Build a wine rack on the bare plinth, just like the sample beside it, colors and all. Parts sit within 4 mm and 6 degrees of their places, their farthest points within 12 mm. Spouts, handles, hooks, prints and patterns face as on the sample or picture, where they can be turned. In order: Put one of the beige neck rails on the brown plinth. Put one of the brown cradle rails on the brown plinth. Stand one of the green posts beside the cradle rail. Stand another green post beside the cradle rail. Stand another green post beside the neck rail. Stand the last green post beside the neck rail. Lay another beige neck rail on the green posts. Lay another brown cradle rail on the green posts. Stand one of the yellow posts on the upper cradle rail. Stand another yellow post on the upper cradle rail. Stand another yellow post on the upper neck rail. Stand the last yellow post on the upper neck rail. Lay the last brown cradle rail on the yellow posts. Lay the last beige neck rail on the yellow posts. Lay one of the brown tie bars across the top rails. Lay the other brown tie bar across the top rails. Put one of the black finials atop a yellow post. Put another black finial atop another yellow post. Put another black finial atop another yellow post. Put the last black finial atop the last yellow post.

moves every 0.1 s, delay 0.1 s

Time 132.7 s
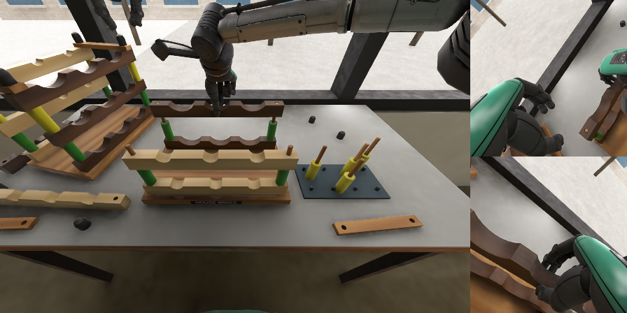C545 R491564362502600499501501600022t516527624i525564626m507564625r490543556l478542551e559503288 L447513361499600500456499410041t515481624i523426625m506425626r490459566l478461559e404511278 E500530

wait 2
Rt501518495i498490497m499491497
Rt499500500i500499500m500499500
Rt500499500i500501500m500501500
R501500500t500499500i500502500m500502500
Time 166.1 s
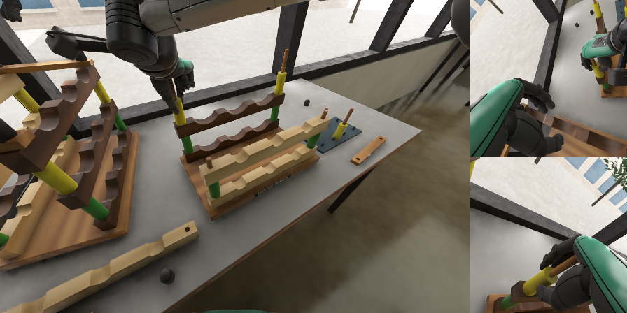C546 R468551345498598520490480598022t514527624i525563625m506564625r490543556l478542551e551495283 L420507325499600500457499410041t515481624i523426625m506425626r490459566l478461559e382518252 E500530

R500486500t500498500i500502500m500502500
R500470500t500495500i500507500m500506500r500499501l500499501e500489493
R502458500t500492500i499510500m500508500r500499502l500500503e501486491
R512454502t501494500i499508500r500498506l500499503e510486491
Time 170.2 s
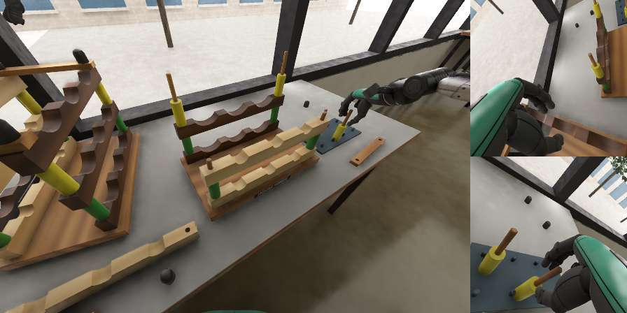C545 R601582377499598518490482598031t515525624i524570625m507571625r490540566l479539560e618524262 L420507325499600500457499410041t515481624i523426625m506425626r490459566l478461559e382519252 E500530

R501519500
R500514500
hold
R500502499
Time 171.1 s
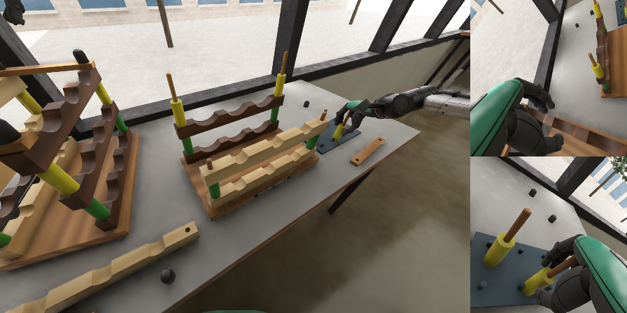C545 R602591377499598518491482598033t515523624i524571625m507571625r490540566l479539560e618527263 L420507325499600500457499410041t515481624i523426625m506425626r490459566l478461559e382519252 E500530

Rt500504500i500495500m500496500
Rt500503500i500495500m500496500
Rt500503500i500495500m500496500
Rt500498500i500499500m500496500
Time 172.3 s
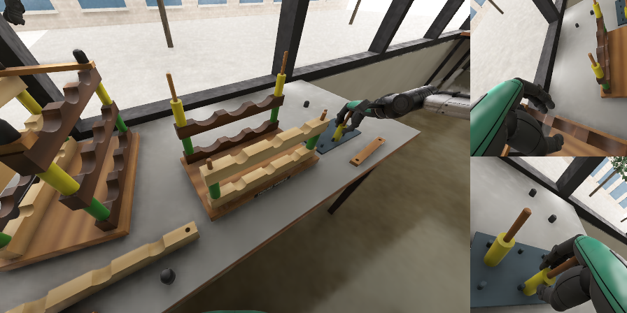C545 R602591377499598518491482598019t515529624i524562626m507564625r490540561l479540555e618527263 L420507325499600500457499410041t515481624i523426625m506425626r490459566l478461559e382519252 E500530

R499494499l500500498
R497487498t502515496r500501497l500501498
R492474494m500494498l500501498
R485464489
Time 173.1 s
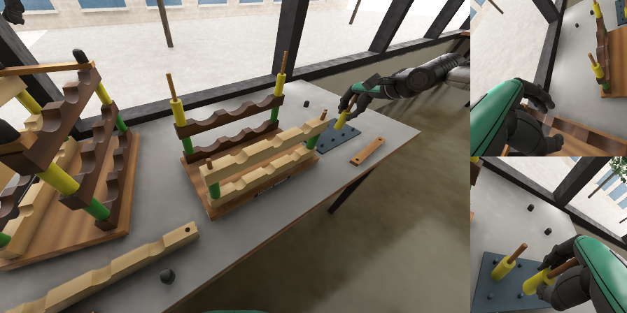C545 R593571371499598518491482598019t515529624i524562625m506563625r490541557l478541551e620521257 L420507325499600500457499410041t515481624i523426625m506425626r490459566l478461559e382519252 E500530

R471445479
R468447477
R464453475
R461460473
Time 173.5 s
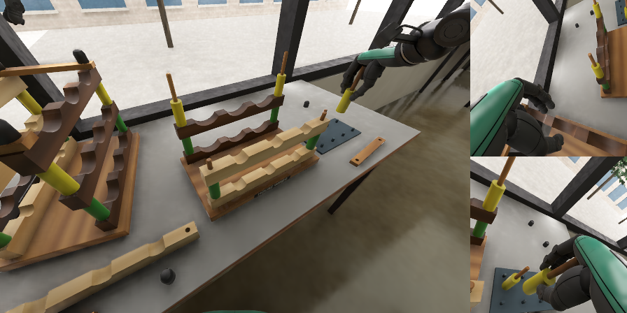C545 R582550363499598518491482598019t515529624i524562625m506563625r490542556l478542551e621515253 L420507325499600500457499410041t515481624i523426625m506425626r490459566l478461559e382519252 E500530

R461476473
R465493475500500500500e498491497
R476506483
R488509491
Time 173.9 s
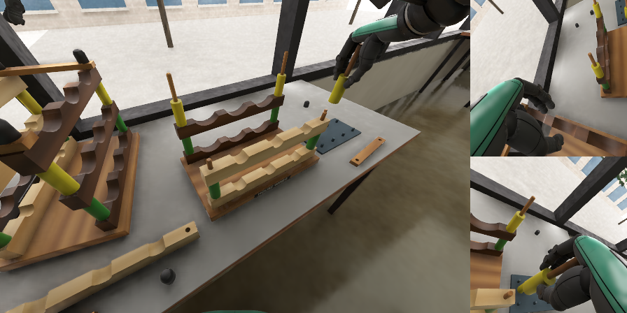C545 R566539352499598518491482598019t515529624i524562625m506563625r490542556l478542551e620511252 L420507325499600500457499410041t515481624i523426625m506425626r490459566l478461559e382519252 E500530

R496507497
hold
hold
hold
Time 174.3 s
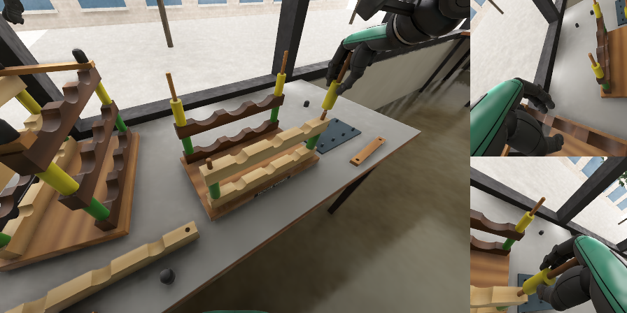C545 R563542350499598518490482598019t515529624i524562625m506563625r490542556l478542551e620510252 L420507325499600500457499410041t515481624i523426625m506425626r490459566l478461559e382519252 E500530

R500503500497500500500
R500505500494500500500
R500507500
R499506500
R500507500
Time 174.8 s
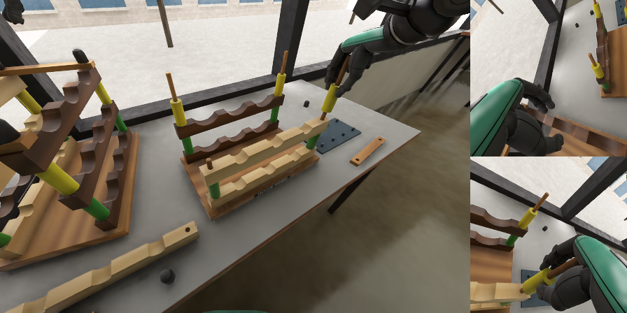C545 R563544349499599513490487599019t515529624i524562625m506563625r490542556l478542551e619510253 L420507325499600500457499410041t515481624i523426625m506425626r490459566l478461559e382519252 E500530

R500506500
hold
hold
R500502500
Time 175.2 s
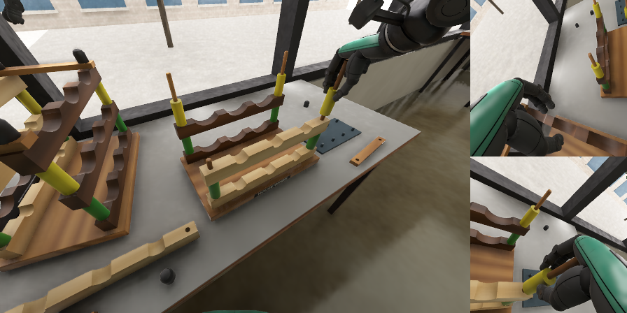C545 R563546350499599513491487599019t515529624i524562625m506563625r490542556l478542551e620511253 L420507325499600500457499410041t515481624i523426625m506425626r490459566l478461559e382519252 E500530

hold
hold
R501501499504500501500
R501502499507500501500
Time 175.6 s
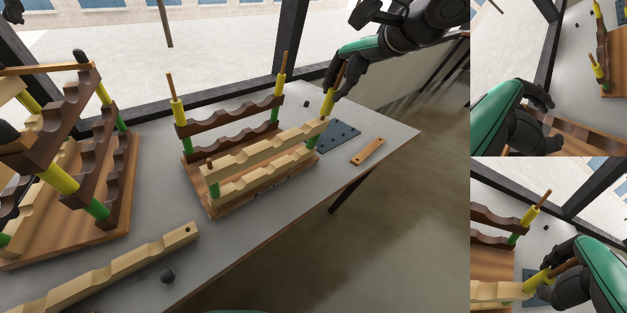C545 R563546350499599513490487599019t515529624i524562625m506563625r490542556l478542551e620511253 L420507325499600500457499410041t515481624i523426625m506425626r490459566l478461559e382519252 E500530

R501502499506500501500
R501502500
R501506501500500500500
R501511502
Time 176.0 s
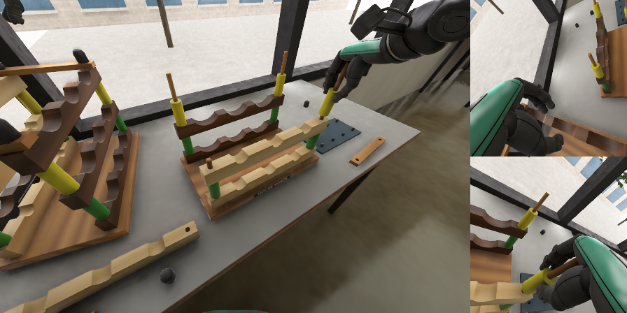C545 R563546350498598520491480598019t515529624i524562625m506563625r490542556l478542551e621513251 L420507325499600500457499410041t515481624i523426625m506425626r490459566l478461559e382519252 E500530

R501517502499500500500
R501519502499500500500
R502522502498500499500
R502522502e499501502
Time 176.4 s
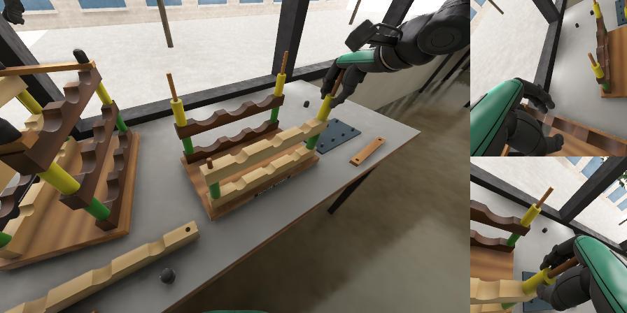C545 R563551350498598519490481598019t515529624i524563625m506563625r490542556l478542551e622514252 L420507325499600500457500410041t515481624i523426625m506425626r490459566l478461559e382519252 E500530

R502524502
R503527503
R503528503
hold
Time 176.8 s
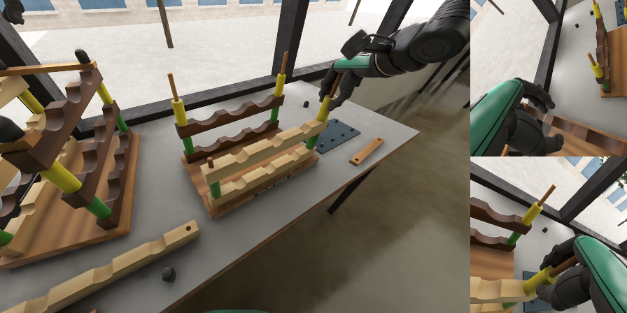C545 R563552351498598520490480597019t515529624i524562625m506563625r490542556l478542551e622514253 L420507325499600500457500410041t515481624i523426625m506425626r490459566l478461559e382519254 E500530

hold
hold
R502514501t501512497i499494498m500496498r500501500
R500503499499500500500t500504499i500498499m500498499r500501500
R500501500501500500500t500499500i500501500m500500499r500499500
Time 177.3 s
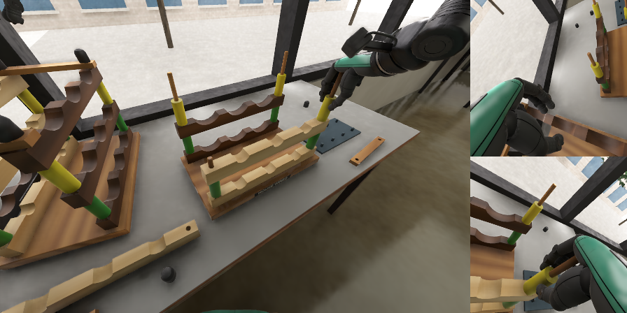C545 R563552350498598518490482598019t515529624i524563625m506564625r490543556l478542551e622514253 L420507325499600500457500410041t515481624i523426625m506425626r490459566l478461559e382519253 E500530

R500500500t500498500m500501500r500499500
R500494499t500498500i500502500m500502500
R499486499t500498500i500502500m500502500
R499469500t500495500i500507500m500506500r500500501l500499501
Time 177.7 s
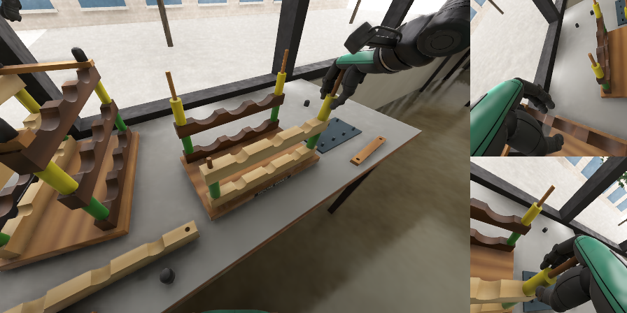C546 R563549349498598519490481598025t515526624i524565625m506566625r490542556l478542551e621513251 L420507325499600500457500410041t515481624i523426625m506425626r490459566l478461559e382518252 E500530

R500454501t500493500i500509500m500509500r500498503l501497503e494483500
R500440501500499500500i500508500r500499506l500499504e491478501
R502440503500498500500r500499504l501498504e490479503
R510473515500492500500l501499505
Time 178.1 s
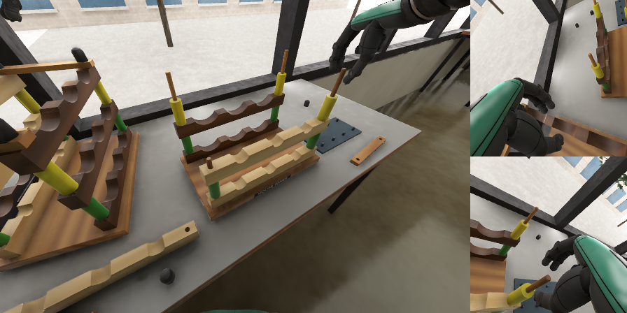C546 R563531350498598520489480597040t515520624i524574625m506574625r490540560l478540554e619508251 L420507325499600500457499410041t515481624i523426625m506425626r490459566l478461559e382518252 E500530

R519513529499486500500r500500502
R524545537499484500500r500500502
R524554538499485500500r500500502l500500502
R523558536500487500500r500500502
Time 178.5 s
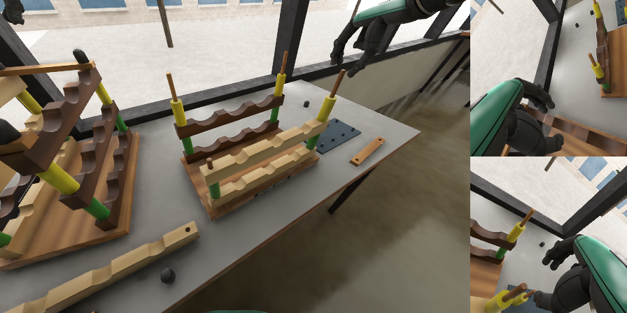C545 R570537361495598518472481594041t515519624i524575625m506575625r490540563l479539558e618510256 L420507325499600500457499410041t515481624i523426625m506425626r490459566l478461559e381519252 E500530

R522557534500487499500r500500502e493520520
R519553530500489499500r500500502e491517520
R516547525501492500500
R511536517501496500500
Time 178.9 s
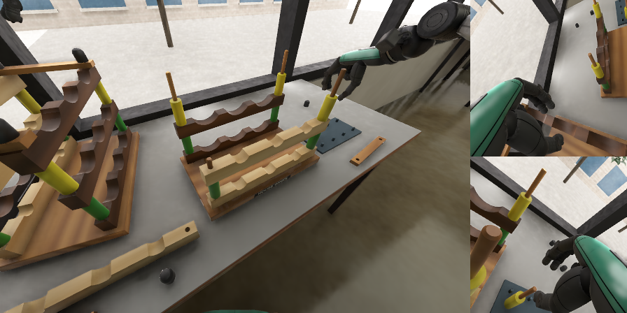C546 R578558374493598516457482588041t515519624i524575625m506575625r490540565l479539560e615517264 L420507325499600500457499410041t515481624i523426625m506425626r490459566l478461559e382518252 E500530

R506523509501498500500
R501510502
hold
hold
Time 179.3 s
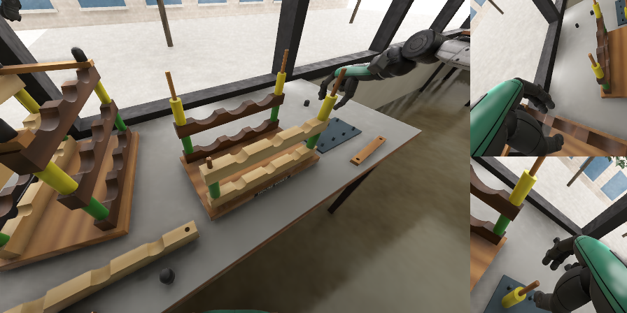C546 R580566378492598517454482587041t515519624i524575625m506575625r490540566l479539560e614522267 L420506325499600500457499410041t515481624i523426625m506425626r490459566l478461559e382518252 E500530

hold
R501505500t500503500i500497500m501498501
R501510500i500499500m501500500
R501517499t500508499i499496500m500497500r500500499l500500499
R500521499t500501500i500499500m500499500r499500500l500501500
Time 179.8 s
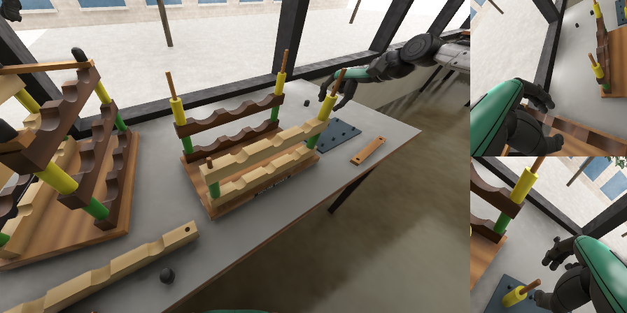C546 R581568378492598517454482587038t515521624i524573625m507574625r490540566l479539560e614523267 L420507325499600500457499410041t515481624i523426625m506425626r490459566l478461559e382518252 E500530

R500523500t500505499i500497499m500496499r500500499l500500499
R499523500t500498500i501500500m500499500r500500501l500500501
R499523500i500500501
R500523499t500497501i500501501e499505502
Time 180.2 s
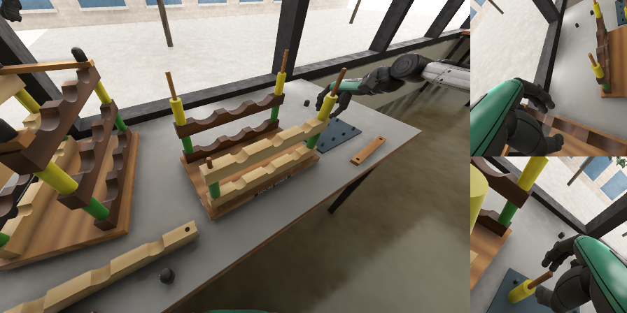C546 R581577378492598517454482587031t515525624i524570625m506571625r490540565l478539559e614527268 L420507325499600500457499410041t515481624i523426625m506425626r490459566l478461559e382518252 E500530

R500522500
R500522500
R500519500
R501513500
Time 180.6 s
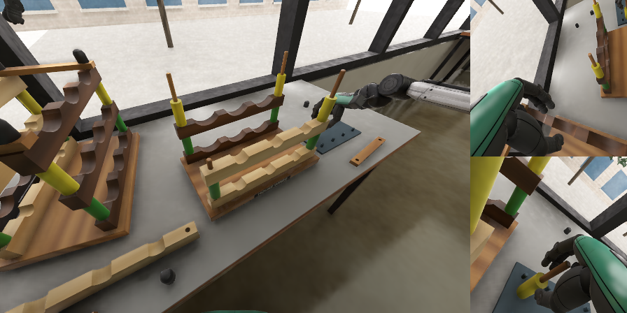C545 R581588378492598516454482587035t515522625i524571626m506572625r490540566l478539560e614531269 L420507325499600500457499410041t515481624i523426625m506425626r490459566l478461559e382519252 E500530

R500507500
hold
hold
hold
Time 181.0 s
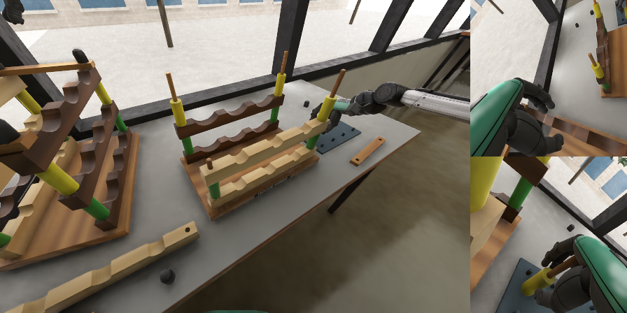C545 R581591378492598517454482587035t515522625i524571626m506572625r490540566l478539560e613531269 L420507325499600500457499410041t515481624i523426625m506425626r490459566l478461559e382519252 E500530

Rt500504500i500496500m500498501
Rt500506500i500493500m500496501
Rt500506500m500495500
Rt500505500i500493500m500494500
Rt500505500i500493500m500494500
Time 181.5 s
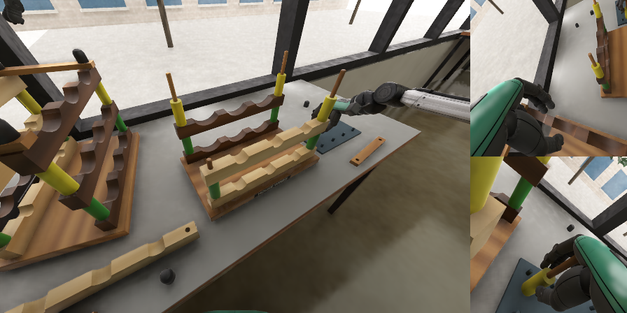C545 R581590378492598517454482587024t515528625i524565626m506567626r490540566l478539560e613531269 L420507325499600500457499410041t515481624i523426625m506425626r490459566l478461559e382519252 E500530

Rt500500499i500498500m500494500
Rt500504499i499496499m500498499
Rt501511497i499494498m500497498r500500498l501500498
Rt502515497i499493498m500496498r500500497
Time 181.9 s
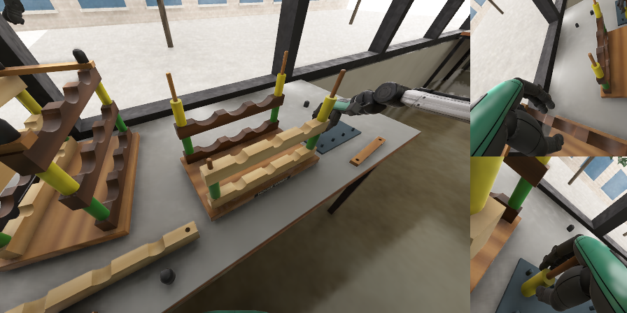C545 R581590378492598517454482587021t515527625i524562626m506563626r490540566l478539560e614531269 L420507325499600500457499410041t515481624i523426625m506425626r490459566l478461559e382519252 E500530

Rm500496498r500500497l501500497
Ri498493498m500495498r500500497l501500497
Rr500500497
Rr500500497l500500498
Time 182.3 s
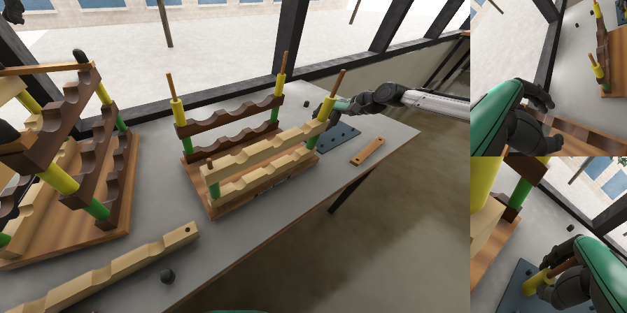C545 R581590378492598517454482587019t515529625i524562626m507564625r490540563l479539557e614531269 L420507325499600500457499410041t515481624i523426625m506425626r490459566l478461559e382519252 E500530

Rr500500497l500500498
R500499500
R500493499r500501497l500501498
R500485499
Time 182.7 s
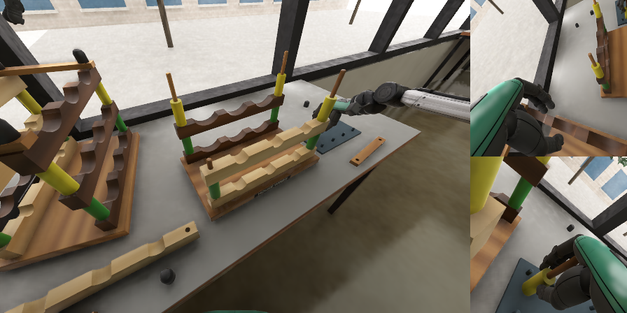C545 R581590378492598516454482587019t515529625i524562626m507564625r490540559l479539554e614531269 L420507325499600500457499410041t515481624i523426625m506425626r490459566l478461559e382519252 E500530

R500470500
R499457499499499500500r499501499l500501498
R493444498t502514496i499492497e499479498
R484440496500498500500r500501499l500501499e497475499
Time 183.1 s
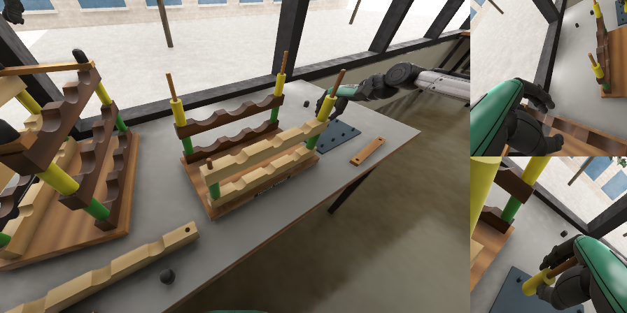C545 R580577378492598516454482587019t515529625i524562626m507564625r490541557l478541552e614528268 L420507325499600500457499410041t515481624i523426625m506425626r490459566l478461559e382519252 E500530

R469443494r500501499e495474499
R457452491500498500500t502513496r500502499e492478504
R446466489500498499500e489479505
R440476487500497500500e488480505
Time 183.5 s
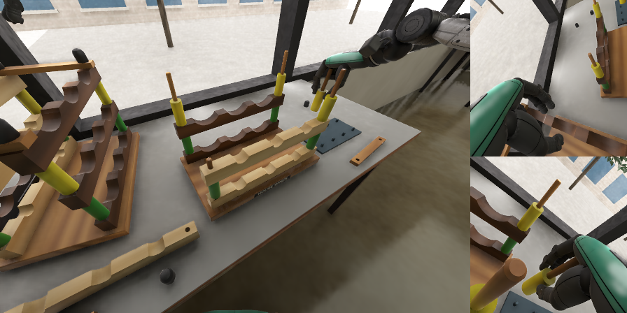C545 R567556375492598516451482586019t515529624i524562626m507564625r490543556l478541551e612518268 L420507325499600500457499410041t515481624i523426625m506425626r490459566l478461559e382519252 E500530

R438483481500497500500
R440486475t502515496i498491498m499494498
R443488467500498500500t503516496
R446488461500498500500t503517495i498490497m499493497e494483497
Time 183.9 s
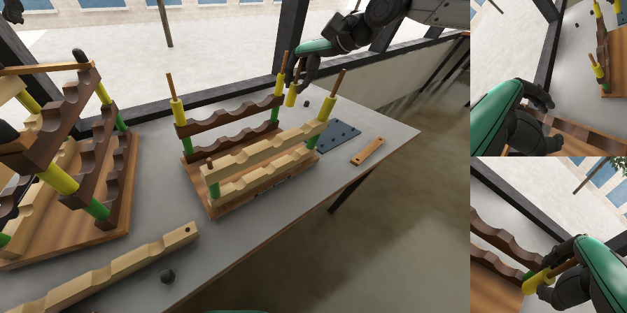C545 R539549365492598516448482584019t515529624i524562626m506563625r490543556l478541551e607509270 L420507325499600500457499410041t515481624i523426625m506425626r490459566l478461559e382519252 E500530

R450489456500498500500e495481494
R453490453500498500500e495481493
R456491450500498501500e495482493
R458490448499498501500e494482493
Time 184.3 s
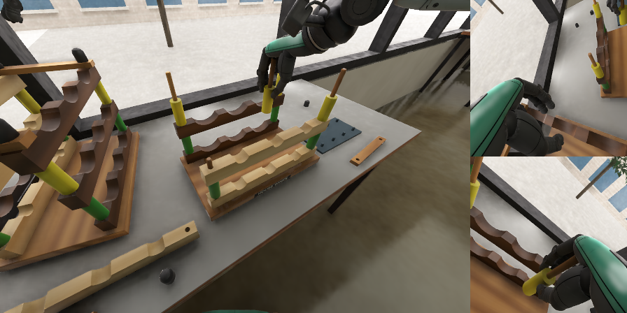C546 R522545349492598516446482582019t515529624i524562626m506563625r490543556l478541551e606503268 L420507325499600500457499410041t515481624i523426625m506425626r490459566l478461559e382518252 E500530

R460490446499498500500e493482494
R461492445499498500500e490482495
R461492445500498500500
R462494446500498500500e485487503
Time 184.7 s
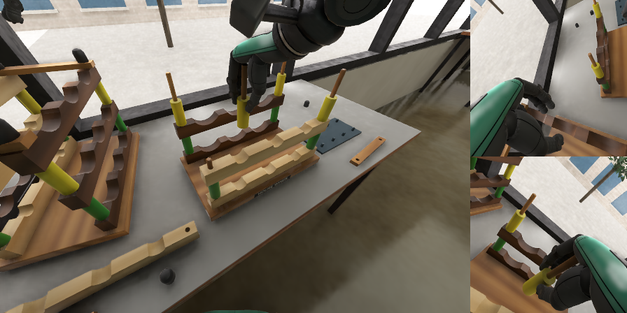C545 R506542327491598515444482581019t515529624i524562626m506563625r490543556l478541551e603496265 L420507325499600500457499410041t515481624i523426625m506425626r490459566l478461559e382519252 E500530

R465495451e484490506
R471498458499499501500e483489504
R480504471
R488506484
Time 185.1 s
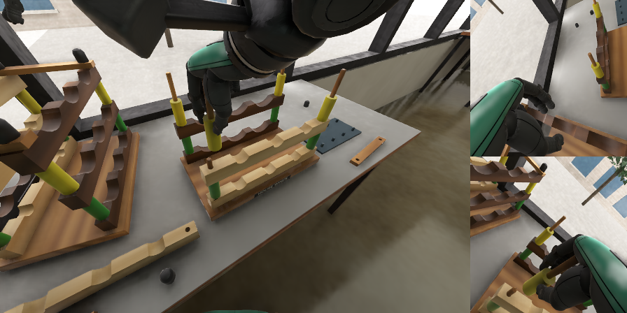C545 R492540308491598515443482580019t515529624i524562626m506563625r490543556l478541551e596490266 L420507325499600500457499410041t515481624i523426625m506425626r490459566l478461559e382519252 E500530

R496505494500499500500
R499502498
hold
hold
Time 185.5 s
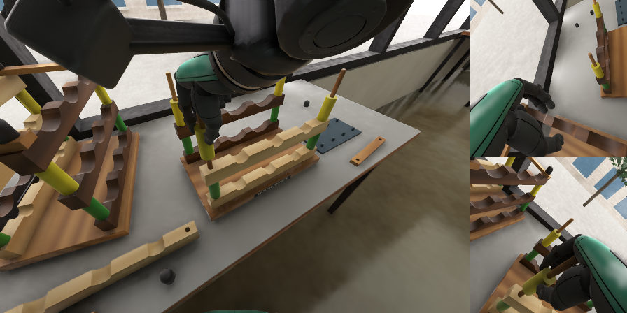C545 R490542306491598515443482580019t515529624i524562626m506563625r490543556l478541551e594489267 L420507325499600500457499410041t515481624i523426625m506425626r490459566l478461559e382519252 E500530

R501501501496500500500
R502504502494499500500t501517495m501494498
R502506503495499500500
R501506502
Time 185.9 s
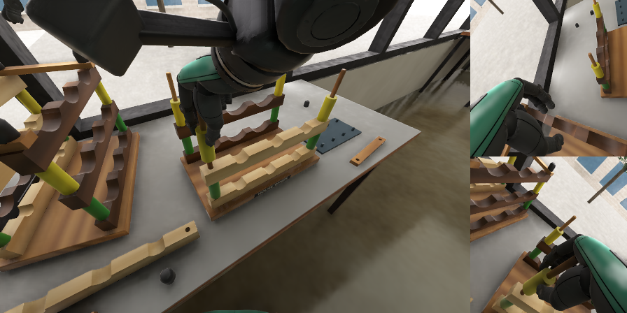C545 R491544306490599510442487580019t514529624i524562626m507563625r490543556l478541551e594491268 L420507325499600500457499410041t515481624i523426625m506425626r490459566l478461559e382519252 E500530

R500507500
R500507499
hold
hold
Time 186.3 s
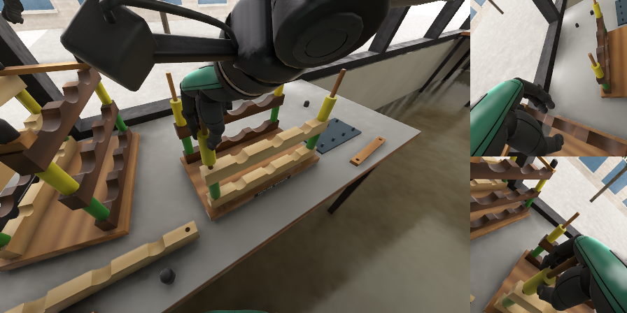C545 R491546306490599509442487580018t514529624i524562626m507563625r490543556l478541551e594491269 L420507325499600500457499410041t515481624i523426625m506425626r490459566l478461559e382519252 E500530

R500501500
Rt503517495m499494498
R500501500501501500500
R501501500503501502500
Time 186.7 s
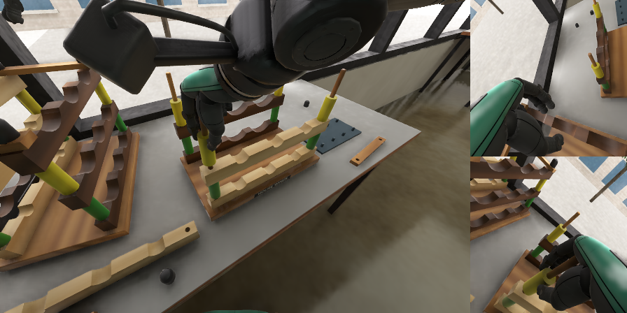C545 R491546306490599509442487580018t514529624i524562626m506563625r490543556l478541551e594491269 L420507325499600500457499410041t515481624i523426625m506425626r490459566l478461559e382519252 E500530

R501501499505500504500
R501501499504500503500
R501502500
R500505500e499498499
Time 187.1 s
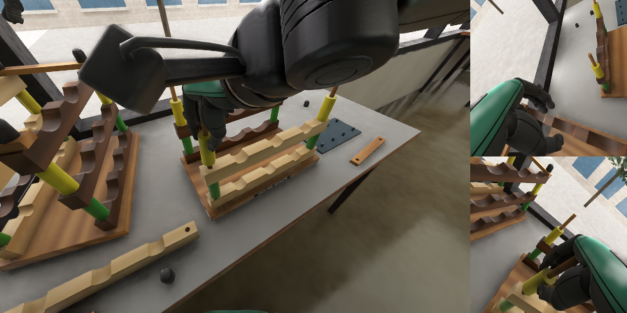C545 R491546306487598514443481580018t514529624i524562626m506563625r490543556l478541551e596492268 L420507325499600500457499410041t515481624i523426625m506425626r490459566l478461559e382519252 E500530

R500510500
R501514500500499499500
R501518501499499499500
R501519502
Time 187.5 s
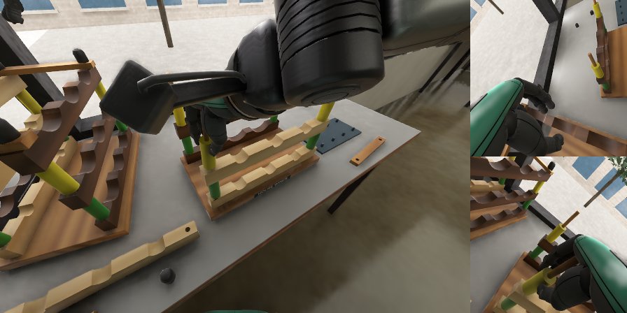C545 R491550306487598514442481579018t514530624i524562626m506563625r490543556l478541551e596492268 L420507325499600500457499410041t515481624i523426625m506425626r490459566l478461559e382519252 E500530

R501520501t504516495i498489496
R502520501499500499500
R502522501t501516496i498490497m500493497
R502523502
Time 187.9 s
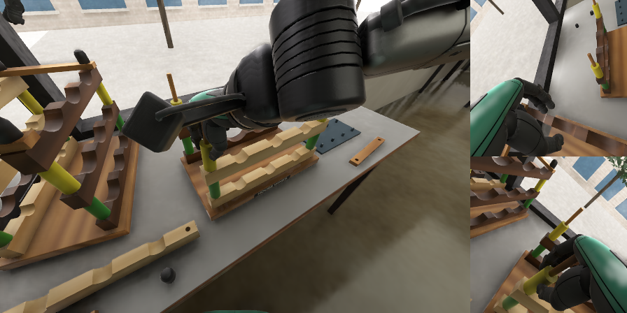C545 R491553307487598515442480579018t515530624i525563626m506563625r490543556l478541551e595494271 L420507325499600500457500410041t515481624i523426625m506425626r490459566l478461559e382519253 E500530

hold
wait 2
E502500
E518499
E547498
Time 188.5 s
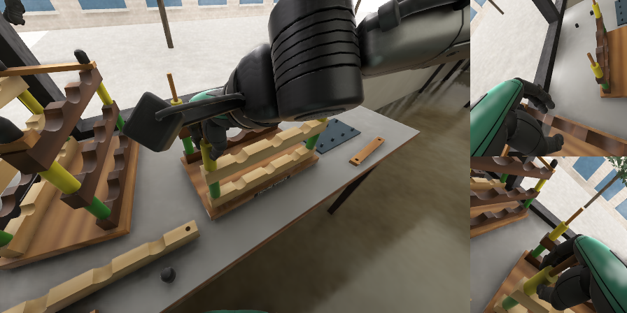C545 R491553307487598515442480579018t515529624i525562626m506563625r490543556l478541551e595494271 L420507325499600500457500410041t515481624i523426625m506425626r490459566l478461559e382519253 E500530

E583496
E614495
E633494
E636494
